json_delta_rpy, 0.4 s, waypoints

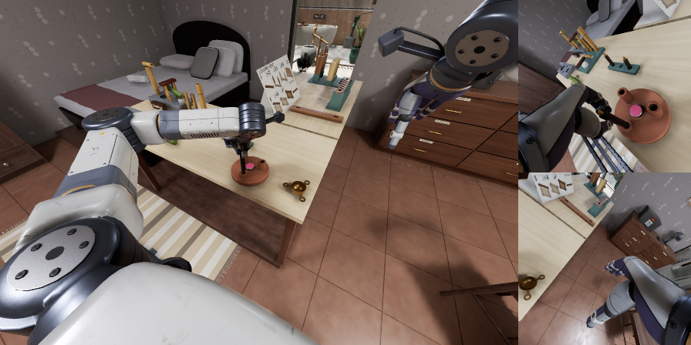R 576 -53 342, 0 0 -100, 100 0 0, 96, tips 15 -12 123, 21 106 124, 4 106 125, -13 107 122, -28 104 102. L 516 347 151, 2 5 -100, -49 -87 -6, 10, tips 15 -34 124, 23 -60 125, 6 -58 125, -10 -43 56, -22 -42 51. Camera 119 40 560, 60 35 -72, 50 -86 0

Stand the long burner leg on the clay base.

{"right": {"position": {"x": 0.3, "y": 0.0, "z": -0.4}}, "left": {"position": {"x": -0.5, "y": -0.2, "z": -4.2}, "rotation": {"roll": 0.2, "pitch": -0.4, "yaw": 0.5}, "grip": 0.00, "thumb": {"thumb_x": 1.0, "thumb_y": -10.3, "thumb_z": -3.1}, "index": {"index_x": -1.0, "index_y": 5.6, "index_z": -1.7}, "middle": {"middle_x": -0.1, "middle_y": 4.7, "middle_z": -2.1}, "ring": {"ring_x": -0.1, "ring_y": -0.2, "ring_z": -0.4}, "little": {"little_x": 0.4, "little_y": 0.0, "little_z": 0.1}}}
